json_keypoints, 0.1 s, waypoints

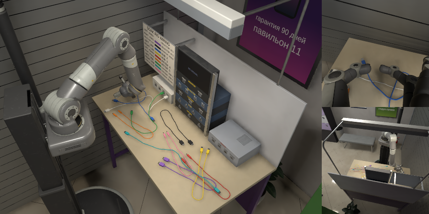R 412 476 98, -19 74 -65, 93 34 12, 20, tips 0 -23 158, 30 125 157, 0 20 160, -30 125 157. Camera 146 -994 1338, 25 68 -69, 94 -35 0
{"arm": {"points": [434.6, 387.2, 175.8, 393.6, 469.0, 95.7, 430.6, 482.6, 100.5], "thumb": [0.0, -22.8, 157.7], "index": [30.3, 124.6, 157.0], "middle": [0.0, 20.2, 160.0], "ring": [-30.3, 124.7, 157.0]}}

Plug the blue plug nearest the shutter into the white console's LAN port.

{"arm": {"points": [425.2, 406.4, 166.0, 369.6, 474.1, 81.6, 403.0, 496.1, 86.9], "thumb": [0.0, -22.6, 157.9], "index": [30.3, 124.5, 157.1], "middle": [0.0, 20.6, 160.4]}}
